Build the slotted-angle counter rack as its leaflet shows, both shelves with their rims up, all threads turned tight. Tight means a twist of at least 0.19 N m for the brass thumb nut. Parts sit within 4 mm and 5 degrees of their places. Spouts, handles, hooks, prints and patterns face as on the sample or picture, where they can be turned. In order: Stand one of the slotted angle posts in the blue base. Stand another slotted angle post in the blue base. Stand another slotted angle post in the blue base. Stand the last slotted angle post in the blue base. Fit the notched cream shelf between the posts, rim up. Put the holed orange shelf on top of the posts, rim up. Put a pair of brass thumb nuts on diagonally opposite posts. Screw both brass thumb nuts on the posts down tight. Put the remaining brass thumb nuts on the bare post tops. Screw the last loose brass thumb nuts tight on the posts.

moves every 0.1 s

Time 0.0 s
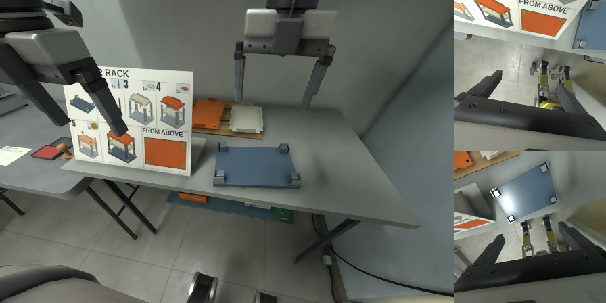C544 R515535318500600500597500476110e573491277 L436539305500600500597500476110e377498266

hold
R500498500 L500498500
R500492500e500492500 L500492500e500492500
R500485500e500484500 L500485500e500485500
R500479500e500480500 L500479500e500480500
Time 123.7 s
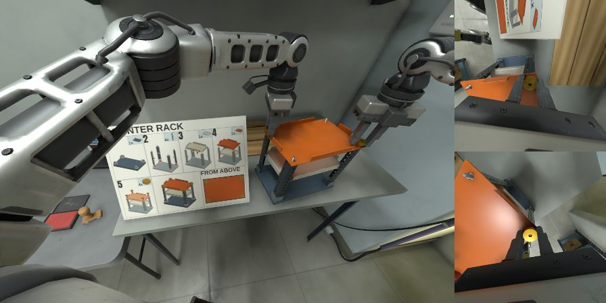C544 R591574333500600500595500468026e607519263 L529573349500600500514500599026e466515314

R500500500500548500500e499495500 L500500500500548500500
R500500500500551500500 L500500500500552500496
R500500500500552500496 L500500500500553500500
R500500500500553500500 L500500500500553500500
R500500500500553500500 L500500500500553500500e500503501
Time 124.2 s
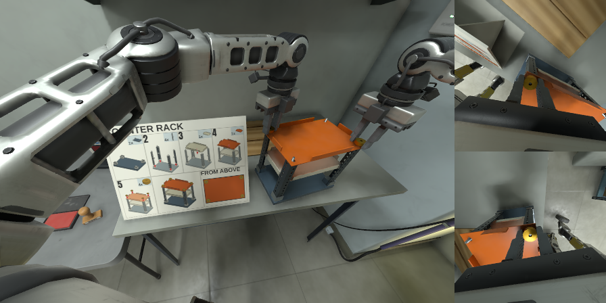C544 R591574333500600500536500407026e607517263 L529574349500600500586500552025e466517314

R500500500500553500500 L500500500500553500500
R500500500500553500500e499494499 L500500500500553500500
R500500500500553500500 L500500500500553500500
R500500500500552500500 L500500500500553500500e501501500
R500500500501552500500 L500500500500553500500
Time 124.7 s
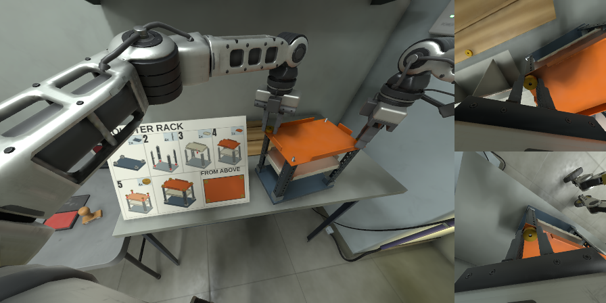C544 R591574333500600500433500426026e606515263 L529573349500600500585500447025e465518315

R500500500500553499500 L501500500500553500500
R500500500500553500500 L500500500500553500500
R500500500500553500500e498493500 L500500499500553500500e500500501
R500500500500553500500 L500500499500553500500
R500499500500552500500 L500499500500553500500
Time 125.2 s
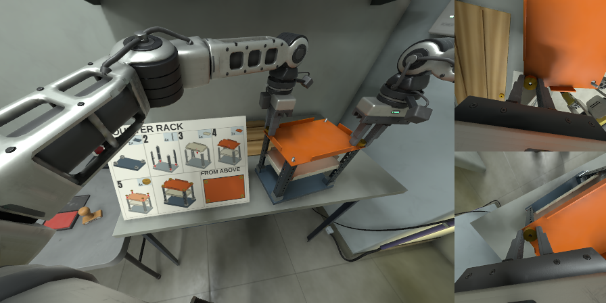C544 R591574333500600500400500507025e606513263 L529574349500600500511500401025e465520315

R500499500500552500500 L500499500500553500500
R500499500500553500500 L500499500500553500500e500500500
R500499500500553500500 L500499499500553500500
R500499500500553500500 L500499499500553500500
R500499500500553500500e497492500 L500499500500553500500e501501501
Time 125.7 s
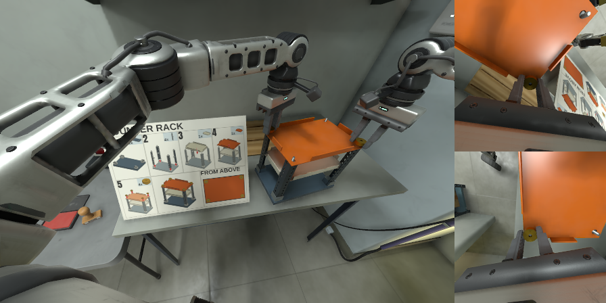C544 R591574333500600500460500592025e605511263 L529573349500600500416500446025e465521315

R500499500500553500500 L500499500500553500500
R500499500500552500500 L500499500500553500500
R500499500500552500500 L500499500500553500500e501500500
R500499500500553499500 L500499499500553500500
R500499500500551499500 L500499499500551500500
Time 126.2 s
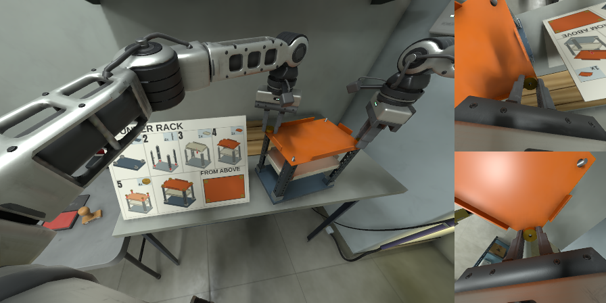C544 R591574333500600499547500588025e603508263 L529573349500600500405500532025e465522315

R500499500501543500500 L500499500500543500500
R500499500501532500500 L500499500500532500500
R500499500500517500500 L500499500500517500500
R500499500500506500500 L500499500500506500500
hold
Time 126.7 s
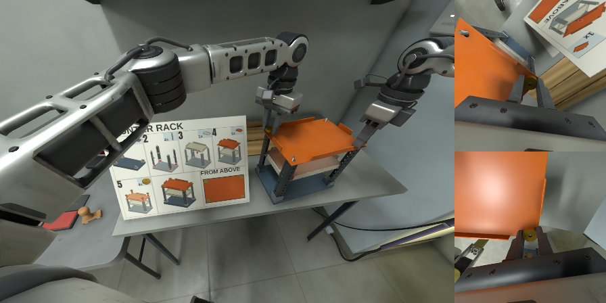C544 R591574333500600500584500555025e603507263 L529573349500600500432500574025e465523315

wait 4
R499498499
hold
hold
R500499500
hold
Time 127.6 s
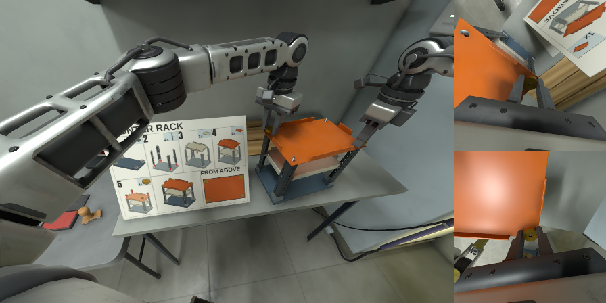C544 R591573333500600500583500555025e603507263 L529573349500600500432500574025e465523315

R500499500500493500512 L500499499500493500512e501496500
R500499500500480500500 L500499499500480500500
R500499499500466500500 L500499500500466500500
R500501499500453500500e501502500 L500501500500453500500
R500501500500446500500 L500501500500445500500e498497499
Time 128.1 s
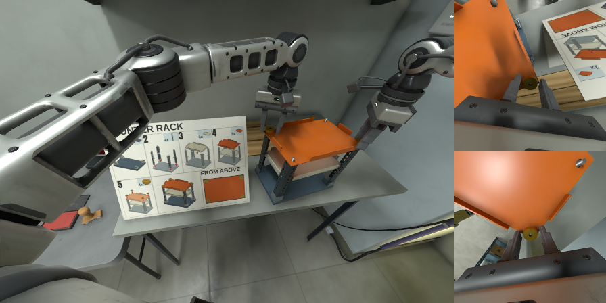C544 R591573333500600500548500588037e604508263 L529573349500600500406500533037e465522315

R500500500500443500500 L499500500500443500500
R500500500500443500500 L500500500500443500500
R501500500500443499500 L501500500500443500500e501497499
R500500500500443500500 L500500500500443500500
R500500500500443500500 L500500500500443500500
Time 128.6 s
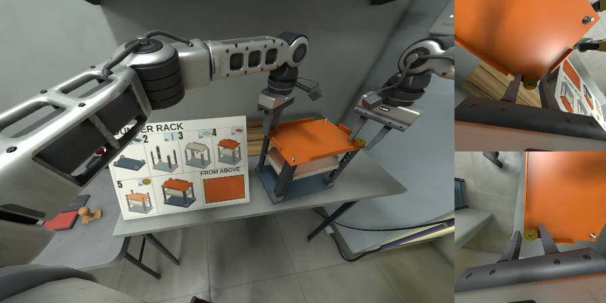C544 R591573333500600500437500577037e605511263 L529573349500600500434500425037e465521315

R500500500500444500500 L500500500500443500500e500497499
R500501500500444500500 L500500500500443500500
R500500500500443500500 L500499500500443500500
R500500500500443500500e501501500 L499500500500443500500e500497499
R500500500500443500500 L500501500500443500500
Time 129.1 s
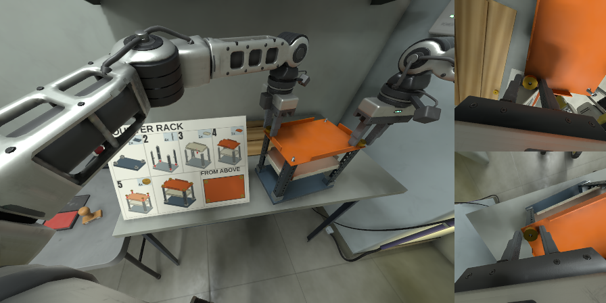C544 R591574333500600500400500492037e606514263 L529573349500600500525500403037e466519315

R500499500500443500500 L500500500500443500500
R500500500500443500500 L500500500500443500500e501497499
R500500500500443500500 L500500500500443499500
R500501500500443500500 L500500500500443499500
R500500500500443500500 L500500500500443500500e502496499
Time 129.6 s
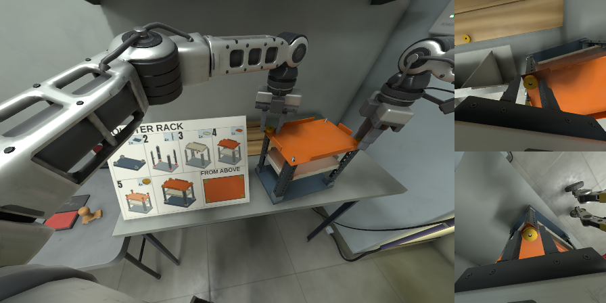C544 R591573333500600500470500405037e607516263 L529574349500600500599500487037e465518315

R500500500500444500500 L500500500500443500500
R500500500500444500500e500500500 L500499500500443500500
R500500500500443500500 L499500500500443500500
R500499500500443500500 L500500500500443500500e501495498
R500501500500443500500 L500500500500443500500
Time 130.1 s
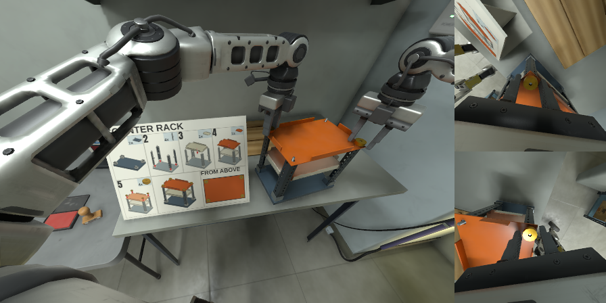C544 R591573333500600500570500428037e607517263 L529573349500600500558500581037e466516314

R500500500500443500500 L500500500500443500500
R500500500500449499500 L500500500500449500500e500495498
R500500500500459500500 L500500500500459500500
R500500500500474500500 L501499500501473500500
R501500500500489500500 L500500500500488500500
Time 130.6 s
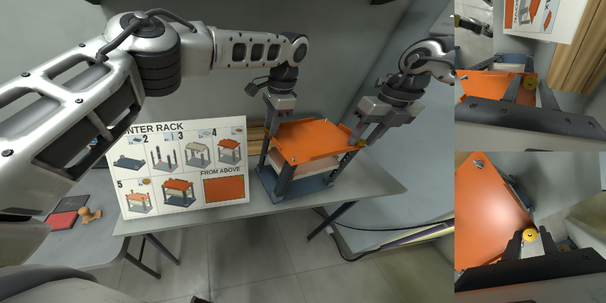C544 R591573333500600500600500492037e607519263 L529573349500600500490500599037e467514313

R500500500
hold
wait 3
L500501500
R500501500
L500501500
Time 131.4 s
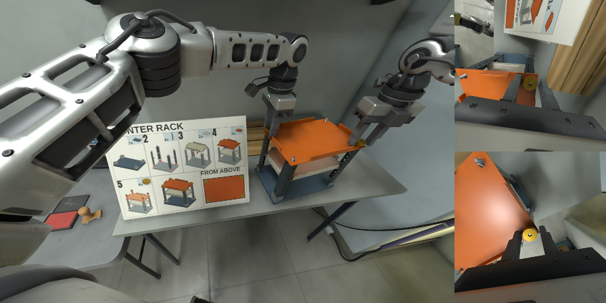C544 R591573333500600500600500494037e607519263 L529574349500600500487500599037e467514313

hold
hold
R500500500500512500486 L500500500500512500486
R500500500500526500500e499495500 L500500500500526500500
R500500500500538500500 L500500500500539500500
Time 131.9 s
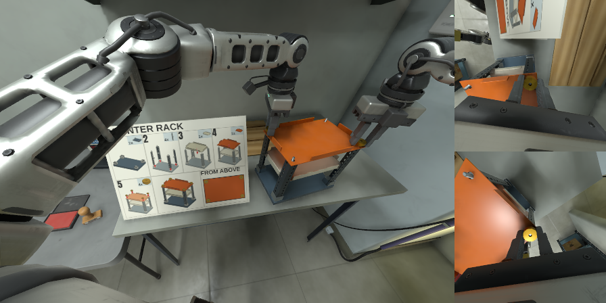C544 R591574333500600500595500468025e607518263 L529574349500600500514500599025e466515314

R500500500500547500500 L500500500500548500500
R500499500500552500500 L500500500500552500500e500502501
R500499500500553500500 L500500500500553500500
R500499500500553500500 L500500500500553500500
R500499500500553500500 L500500500500553500500e500502501
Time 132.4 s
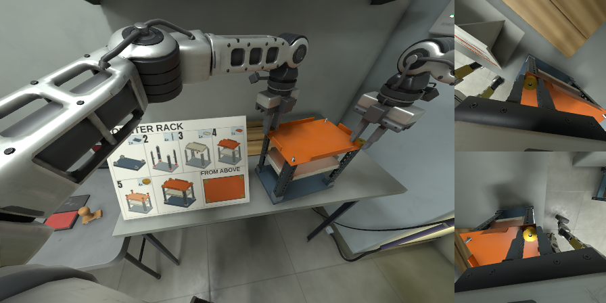C544 R591574333500600500527500404025e607517263 L529574349500600500590500543025e466517314

R500499500500553500500 L500500500500553500500
R500499500500552500500e498494501 L500500500500553500500
R500499500500552500500 L500500500500553500500
R500499500501553500500 L500500500500553500500e500501500
R500499500501553500500 L500500500500553500500
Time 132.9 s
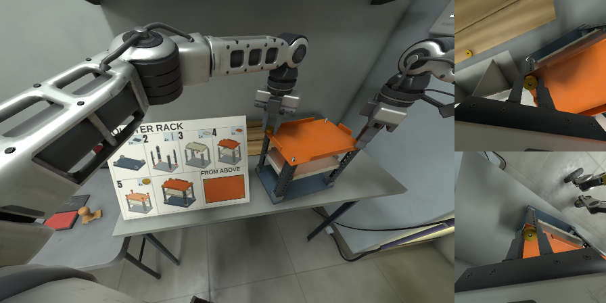C544 R591574333500600500434500425025e606515262 L529574349500600500585500447025e466518315

R500499500500553500500 L500500500500553500500
R500499500500553500500 L500500500500552500500
R500499500500552500500e498494500 L500500500500552500500e500500500
R500499500500552500500 L500500500500553500500
R500499500500553500500 L500500500500553500500
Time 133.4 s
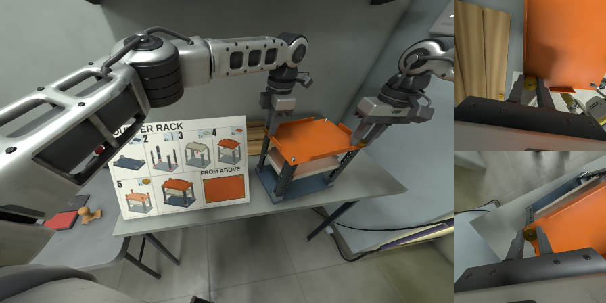C544 R591574333500600500401500515025e606513263 L529574349500600500501500400025e465520315

R500499500500553500500 L500499500500553500500
R499499500500553500500 L500499500500553500500e501500500
R499499500500553500500 L500499499500553500500
R500499500500553500500 L500499499501553500500
R500499500500552500500e497493500 L500499500501553500500
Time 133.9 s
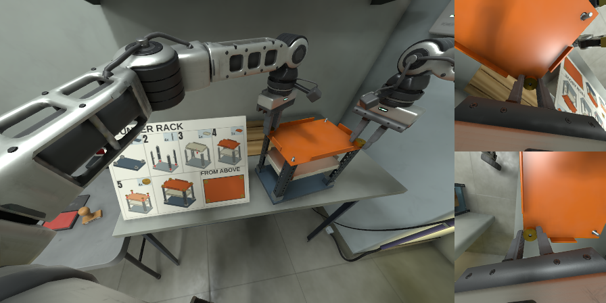C544 R591574333500600500459500591025e605512263 L529574349500600500417500445025e465521315

R500499500500552500500 L500499500500553500500
R500499500500553500500 L500499500500553500500e501499500
R500499500500553500500 L500499500500553500500
R500499500500553500500 L500499500500553500500
R500499500500551500500 L500499500500551500500
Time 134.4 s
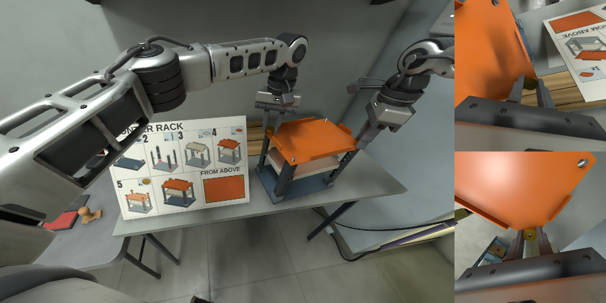C544 R591574333500600500555500584025e604508263 L529574349500600500409500540025e466522315

R500499500500543500500 L500499499500543500500e500499500
R499499500500532500500 L500499499500532500500
R499499500501517500500 L500499500500518500500
hold
R500499499500501500500
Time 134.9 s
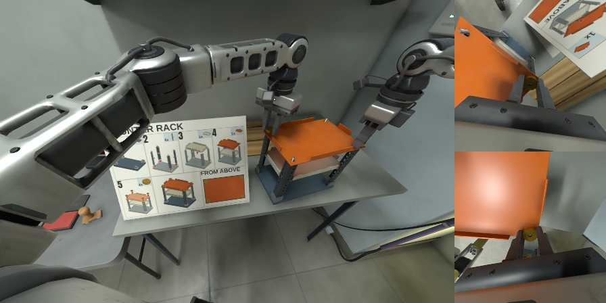C544 R591574333500600500583500556025e603507263 L529574349500600500432500573025e466523315

hold
hold
R500499500
hold
hold
L499498499
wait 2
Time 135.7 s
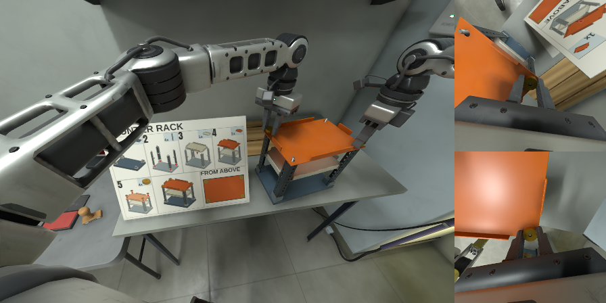C544 R591574333500600500583500556025e603507263 L529574349500600500431500573025e465523315

L500499500
hold
R500499500500492500512 L500499500500493500512
R500499500500479500500 L500499500501480500500
R500500499500465500500 L500499500501465500500
R500501499500452500500e501503499 L500500500500452500500e500497500
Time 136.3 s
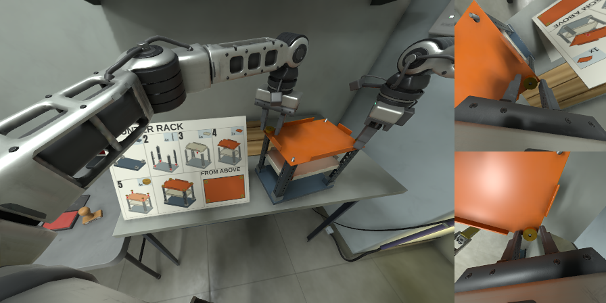C544 R591574333500600500569500573037e604508263 L529574349500600500418500557037e465523315

R500500500500444500500 L500501500500445500500
R500499500500441499500 L500500500500443500500
R501500500500441499500 L500500500500442500500e500497499
R500501500500441500500 L500500500500442500500
R500501500500441500500 L500500499500442499500
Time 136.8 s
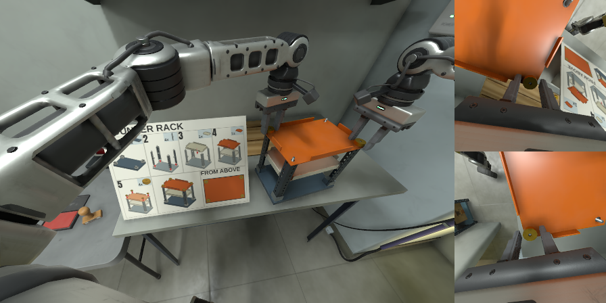C544 R591574333500600500459500591037e605511263 L529573349500600500415500448037e466521315

R500500500500441500500 L500500500500442500500e500497499
R500500500500441500500 L500500500500442500500
R500500500500441500500 L500500500500442500500
R500500500500441500500e500502500 L500500500500442500500e500497500
R500500500500441500500 L500500500500442500500
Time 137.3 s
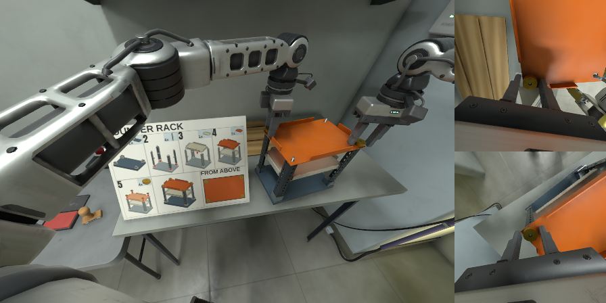C544 R591574333500600500400500503037e606514263 L529574349500600500508500400037e466520315

R500499500500441500500 L500500500500442500500
R500500500500441500500 L500500500500442499500e500496500
R500500500500441500500 L500500500500442499500
R500500500500441500500 L499500500500442500500
R500500500500441500500e500501500 L500500500500442500500e501496499
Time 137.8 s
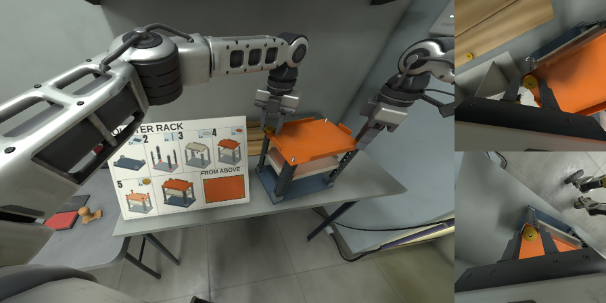C544 R591574333500600500444500417037e607516263 L529574349500600500588500452037e465519315

R501500500500441499500 L500500500500442500500
R500500500500441500500 L500499500500442500500
R500500500500441500500 L500500500500442500500e500496498
R500500500500442500500 L500500500500443499500
R500500500500441500500 L500500500500443500500
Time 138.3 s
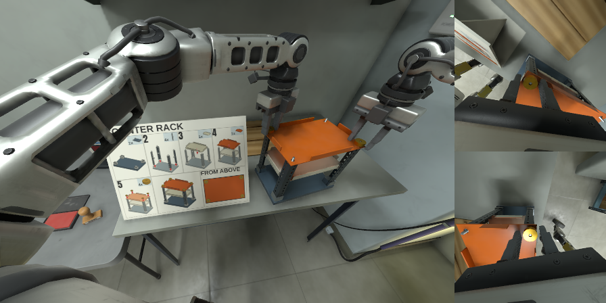C544 R591574333500600500559500419037e607518263 L529574349500600500576500564037e466516314

R500500500500447500500 L500500500500448500500e501496498
R500500500500458500500e500500500 L500500500500458500500
R500500500500473499500 L500499500500473500500
R499500500500488499500 L500500500500488500500
R500500500500497500500
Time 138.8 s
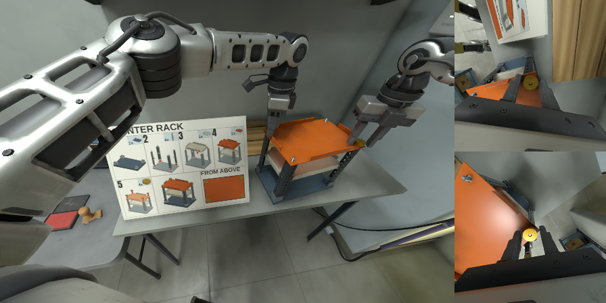C544 R591574333501600500596499472037e607518263 L529573349500600500521500598037e466515314

hold
hold
hold
hold
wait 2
R500500500500512500485 L500501500500513500485
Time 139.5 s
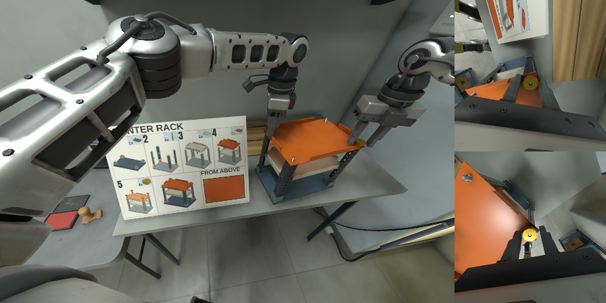C544 R591574333500600500596500472037e607518263 L529574349500600500522500598037e466515314

R500500500500525500500 L500501500500527500500
R499500500500537500500 L500500500500540500500
R500500500500547500500 L500500501500549500500e498502500
R500500500500551500500 L500500500500553500500
R500500500500551501494e499495500 L500500500500554500494
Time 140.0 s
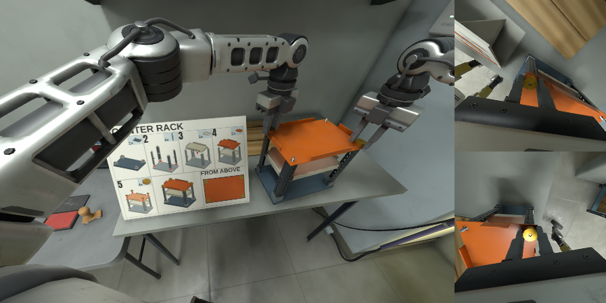C544 R591574333500600500545499411026e607518263 L529574349500600500589500546027e466517314

R500500500500551501500 L500500500500555500500
R500500500500552500500 L500500500500555500500
R500500500500552500500 L500500500500555500500e499500500
R500500500501551500500 L500500500500555500500
R500500500500551499500 L500500500500554500500
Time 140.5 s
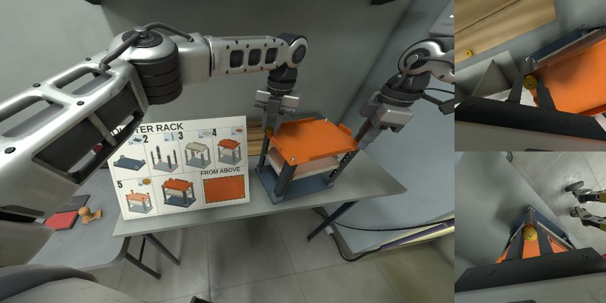C544 R591574333500600500451500413026e607516263 L529574349500600500585500447027e465518315

R500500500500551500500e498494501 L500500500500554500500
R500500500500552500500 L500500500500555501500
R500500500500552500500 L500500500500555501500e500501499
R500500500500551500500 L500499500500555500500
R500500500500551499500 L500499500500555500500
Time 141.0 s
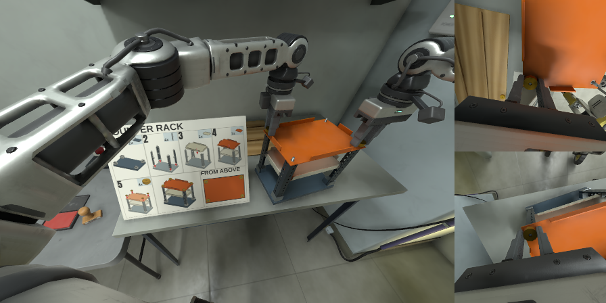C544 R591574333500600500400500491026e606514263 L529574349500600500498500400027e465520315

R500500500500552500500 L500499500500555500500e500501500
R500500500500552500500 L500499500500555500500
R500500500500552500500 L500500500500555500500
R500500500500553500500e498493500 L500500500500554500500e500501500
R500500500500553500504 L500500500501552500500
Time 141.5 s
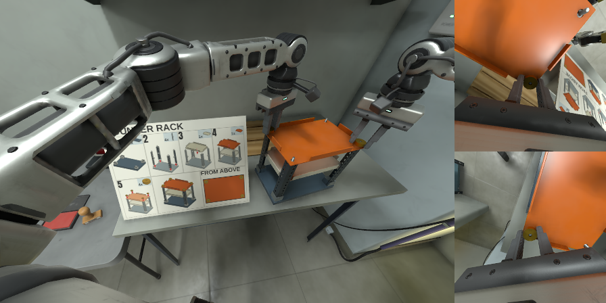C544 R591574333500600500437500578026e605512263 L529574350500600500414500449027e465521315

R500500500500551500500 L500500499501549500500
R500500500500549500500 L500500500500543501500
R500500500500547500500 L500500500500538501500
R500500500500541500500 L500500500500531500500e501498500
R500500500500535500500 L500500499500524500500
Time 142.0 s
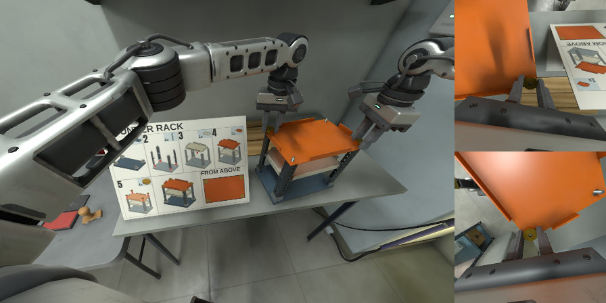C544 R591574333500600500516500599025e605510263 L529574350500600500401500515026e466522315

R500500500500528500500 L500500500500515500500
R500500500500523500500
R500500500500514500500 L500500500
hold
hold
